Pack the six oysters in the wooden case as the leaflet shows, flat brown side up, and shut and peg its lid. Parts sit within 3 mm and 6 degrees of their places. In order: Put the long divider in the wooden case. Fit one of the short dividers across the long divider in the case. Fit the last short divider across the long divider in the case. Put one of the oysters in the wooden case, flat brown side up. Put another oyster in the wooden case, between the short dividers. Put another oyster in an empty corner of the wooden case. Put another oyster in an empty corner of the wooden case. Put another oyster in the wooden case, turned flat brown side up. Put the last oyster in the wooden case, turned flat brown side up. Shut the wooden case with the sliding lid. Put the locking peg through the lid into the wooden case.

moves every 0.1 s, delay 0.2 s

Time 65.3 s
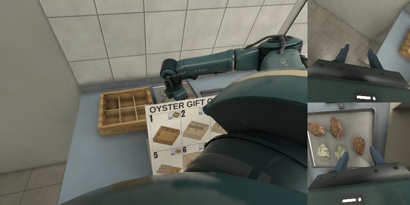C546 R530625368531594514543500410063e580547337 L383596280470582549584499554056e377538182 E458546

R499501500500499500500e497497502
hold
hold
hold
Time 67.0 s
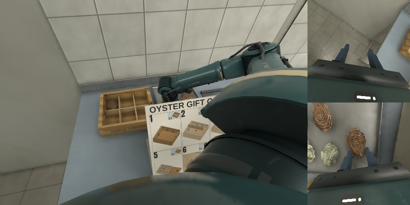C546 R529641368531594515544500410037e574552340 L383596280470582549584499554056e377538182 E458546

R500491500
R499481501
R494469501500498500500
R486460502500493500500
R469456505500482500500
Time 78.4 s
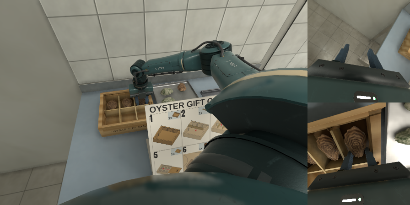C546 R484639380500600500598500522036e546554348 L383596280470582549584499554056e377538182 E458546

hold
R500502500
R500504500
R500504500
R500503500
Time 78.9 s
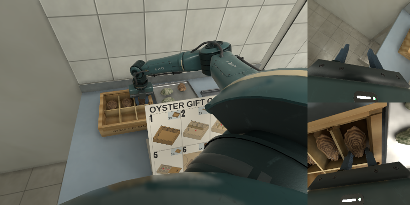C546 R484640380500600500598500522036e546555348 L383596280470582549584499554056e377538182 E458546

hold
R500501500500500500510
R500501500500500500505
hold
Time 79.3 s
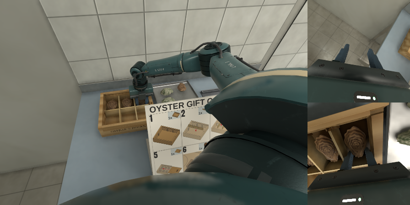C546 R484640380500600500598501522039e546555348 L383596280470582549584499554056e377538182 E458546

hold
R500498500
R500488499e503491501
R501474498
R503457499
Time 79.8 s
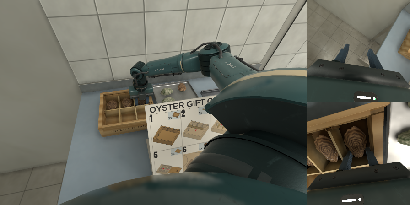C546 R484640380500600500598500522041e546554348 L383596280470582549584499554056e377538182 E458546

R507447503501501500500
R524454514504505500500
R543470524507508500500
R555485529509510500500
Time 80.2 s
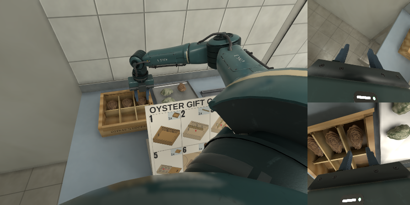C546 R486622380499600502598500520041e555546348 L383596280470582549584499554056e377539182 E458546

R557493531510511500515
R558500532511511500500
R558507531510511500500
R558513531510511500500
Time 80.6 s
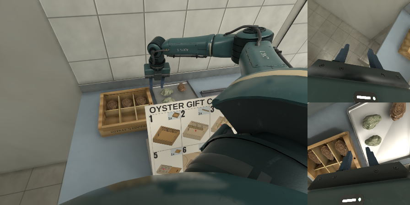C546 R509616393500599515600499505046e571544343 L383596280470582549584499554056e377539182 E458546

R556517530510510500500
R547518525509508500500
R536516519507507500500
R522511512504504500500
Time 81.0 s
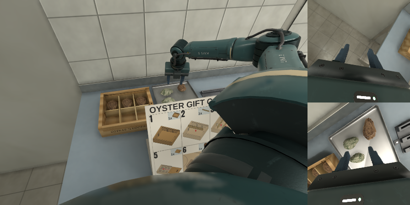C546 R533622405503596529600500490056e581544337 L383596280470582549584499554056e377539182 E458546

R512507507502502499500
R505503503501501499500
R502501501
hold
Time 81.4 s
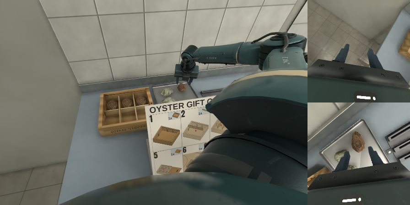C546 R541626410505594533599500485056e581545337 L383596280470582549584499554056e377539182 E458546

hold
hold
R500505510
R500510521500498501500e484503509
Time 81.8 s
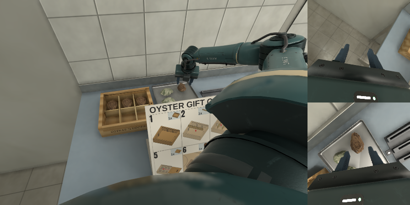C546 R542626410506594534599500485056e582545337 L383596280470582549584499554056e377539182 E458546

R501518531500497501500e473507514
R501522535501497500500
R501527525
R500527512
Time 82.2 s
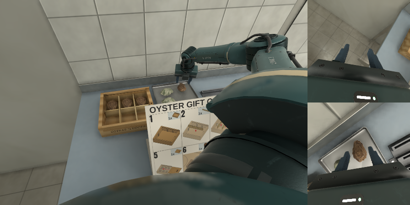C546 R542633422504594534599500488056e571549342 L383596280470582549584499554056e377539182 E458546

R501519503
R500511501500500500460
R500504500500500500460
R499501500500500500460
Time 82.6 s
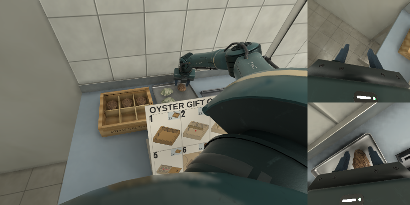C546 R542641425504594534599500488053e564554344 L383596280470582549584499554056e377539182 E458546

R500500500500500500460
R500500500500500500490
R500500500500500500490
R500498500500500500490
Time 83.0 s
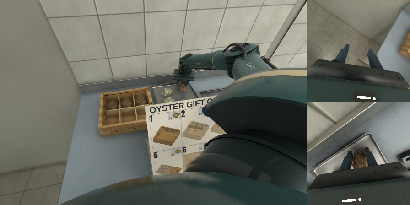C546 R542641425504594534599500488037e564554344 L383596280470582549584499554056e377539182 E458546

R500491500
R500481499500499500500
R497470496500496500500
R493464492500490500500
R485467484499477500500
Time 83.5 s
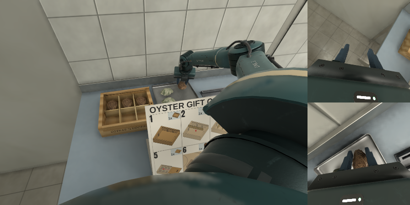C546 R542634424503594534600500491037e568550343 L383596280470582549584499554056e377539182 E458546

R479475477499465500500
R475480472499459500500
R474482471500458501500
R473484469500456501500
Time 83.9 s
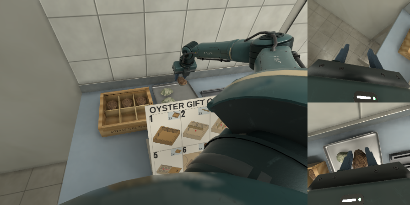C546 R534622416489594532594500534037e579545339 L383596280470582549584499554056e377539182 E458546

R474486469499457501500
R475488469499457500500
R475490468499457500500
R475492468499457500500
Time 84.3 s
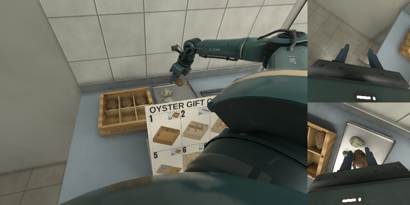C546 R523616403471594519556500583037e584543335 L383596280470582549584499554056e377539182 E458546

R476493468500456500500
R477494468500456500500
R477495467500457500500e489500508
R478498468499458500500e485498510
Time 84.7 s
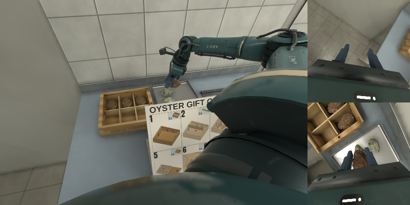C546 R513613389466594499496500600037e582544336 L383596280470582549584499554056e377539182 E458546

R479499469499457500500
R479501469500457500500
R479503468500457500500
R480505469500457500500
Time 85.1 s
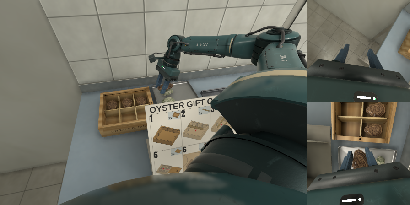C546 R504612376473594479439500579037e575543341 L383596280470582549584499554056e377538182 E458546

R481506470500457500500
R481508470499457500500
R481510471499458500500
R484510476500464500500
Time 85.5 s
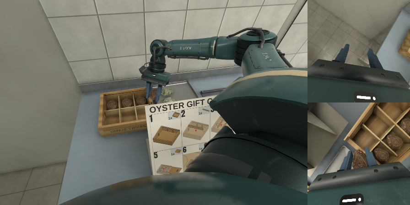C546 R496615363491594467404501528037e565546345 L383596280470582549584499554056e377538182 E458546

R488508481500471500500e477501506
R492505487500481500500
R495503493500489501500
R498502497500495501500
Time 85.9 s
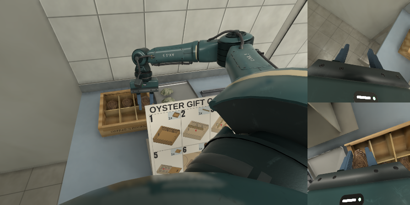C546 R490619354506594466401501485037e555547348 L383596280470582549584499554056e377538182 E458546

R499501499500498500500
hold
hold
hold
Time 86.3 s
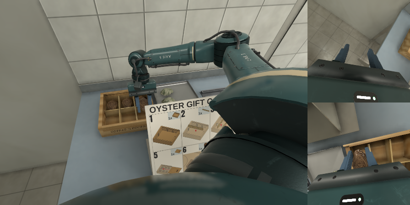C546 R490619353507594466402500480037e554548348 L383596280470582549584499554056e377538182 E458546

R500506500
R500514500
R499524500
R499530500501500500500
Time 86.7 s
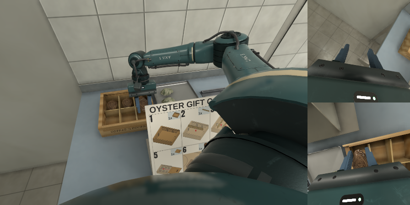C546 R489622353507594466402500480037e554549348 L383596280470582549584499554056e377538182 E458546

R500529500
R500524500
R500518500
R500512500
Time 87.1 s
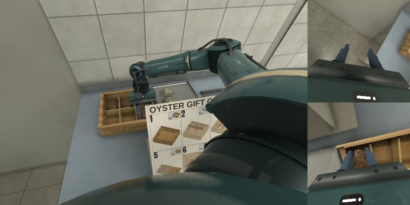C546 R489634353507594467402500480037e551554348 L383596280470582549584499554056e377538182 E458546

R500506501
hold
hold
R500500500
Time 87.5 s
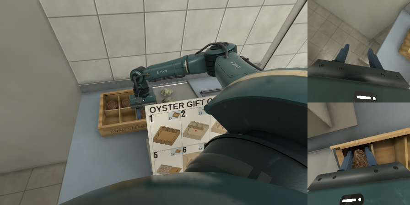C546 R489637353507594467402500480037e550555347 L383596280470582549584499554056e377538182 E458546

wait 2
R500504499
R501508499
R501508500
R500506500
R499503500
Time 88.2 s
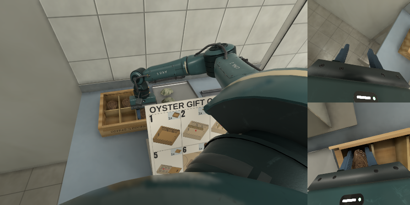C546 R490639353507594467402501480037e550556347 L383596280470582549584499554056e377538182 E458546

R500502500500500500510
R500501501500500500504
R500498500
R500486499
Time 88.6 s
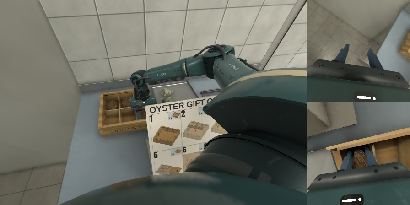C546 R490641353507594467402501480043e549557347 L383596280470582549584499554056e377538182 E458546

R500472498
R500461498
R501458499
R500468500
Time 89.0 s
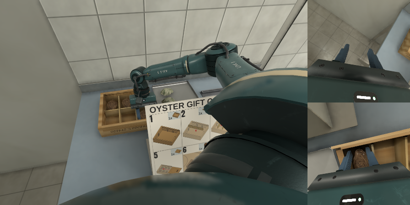C546 R489633353507594467402500480041e552553348 L383596280470582549584499554056e377538182 E458546

R500481500
R500491499
R500496500
Re498496501
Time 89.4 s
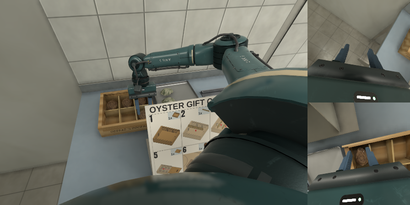C546 R490621353507594467402500480041e555549348 L383596280470582549584499554056e377538182 E458546

hold
hold
hold
B500499499
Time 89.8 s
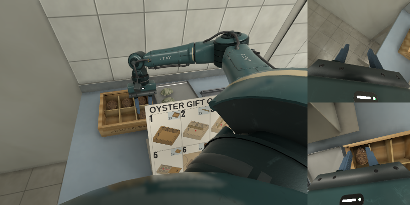C546 R489620353507594467402501480041e554548348 L383596280470582549584499554056e377538182 E458546

B500495489
B499488471
B499482454
B498479449
B499481455
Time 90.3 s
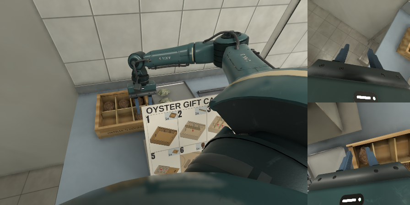C546 R490620353508594467402501480041e558548348 L383596280470582549584499554056e378538186 E458546

B499488471
hold
hold
hold
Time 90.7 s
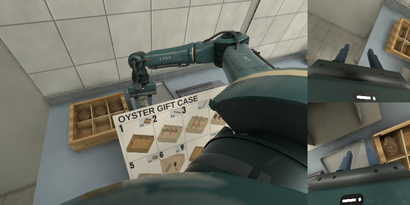C546 R489621353507594467402500480041e554548347 L383596280470582548584500554056e376538182 E458546

hold
hold
hold
hold
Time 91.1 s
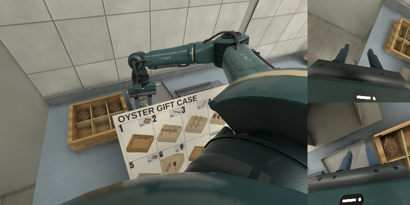C546 R489621353507594467402501480041e554548348 L383596280470582549584499554056e377538182 E458546

R498495510502508499500
R497491523505516498500
R494488539508527497500
R493489549510535496500
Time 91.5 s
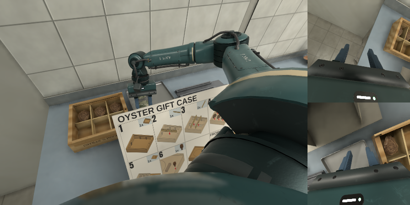C546 R489619355506595468401502487041e554547348 L383596280470582549584499554056e377538182 E458546

R492494555511539496500
R493501555511539496519
R493509556512539495500
R494516554512538495500
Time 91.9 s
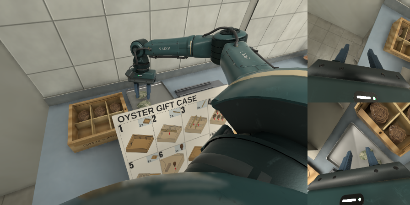C546 R486616376498598481407506537041e549546349 L383596280470582549584499554056e377538182 E458546

R495519544510531496500
R497518535508524497500
R498513522505515498500
R499508512503508499500
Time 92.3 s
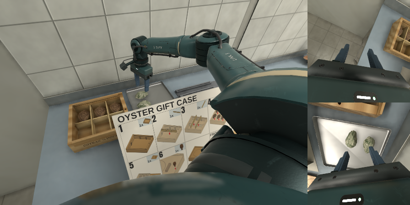C546 R484622396499600496437503578060e537549349 L383596280470582549584499554056e377538182 E458546

R499504506502504500500
hold
hold
R500501500
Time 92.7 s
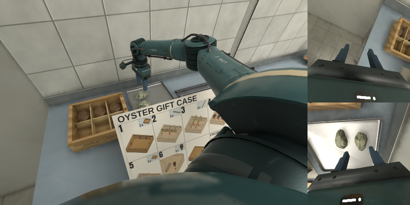C546 R484625402500600500447500585060e534551349 L383596280470582549584499554056e377538182 E458546

hold
hold
hold
R493509499500504500500 L507493508503503495500
R487519499500508500500 L516485518506507490500
